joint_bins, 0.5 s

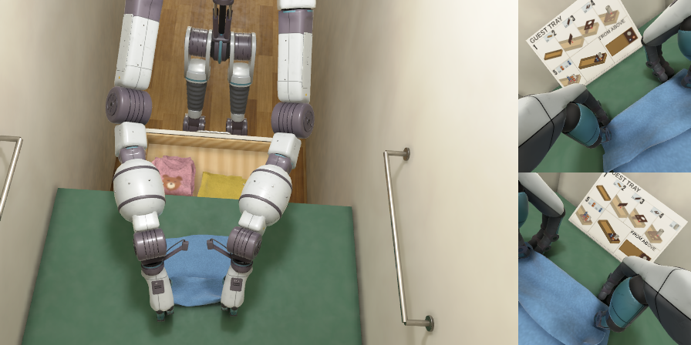R joints 56 9 -36 46 26 -48 9, 925 -109 823, 4 1 -100, 98 18 4, 25, tips 21 26 154, 30 71 155, 6 72 155. L joints 53 7 -34 52 16 -57 23, 901 87 827, -2 0 -100, -100 3 2, 3, tips 21 -47 154, 30 -71 155, 6 -70 154. Torso joints 569. Base. Camera 1249 18 2385, -46 9 -88, -2 99 11

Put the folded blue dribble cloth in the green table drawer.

132 125 128 117 130 132 124 5 128 131 128 128 122 127 128 122 127 130 127 128 124 128 130 127 0 128 124 128 128 133 128 128 133 128 128 128 128 128
